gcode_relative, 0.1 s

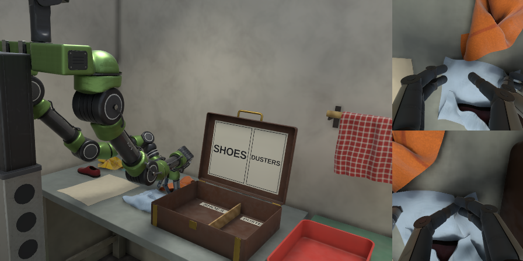R 659 -61 809, 0 0 -100, 0 -100 0, 0, tips 0 -6 143, 12 3 144, -12 7 145. L 672 63 833, 1 0 -100, -1 -100 0, 38, tips 0 29 146, 12 -27 147, -12 -27 147. Base. Camera -603 -1075 1532, 80 56 -23, 58 -81 5

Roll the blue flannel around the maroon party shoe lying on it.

T2 G91 G1 X0.3 Y-0.1 Z-3.1 A0.0 B0.0 C0.0 S36.8
T2 M100 (thumb) 0.0 -2.1 0.0
T2 M100 (index) 0.0 1.1 0.1
T2 M100 (middle) 0.0 1.9 0.5
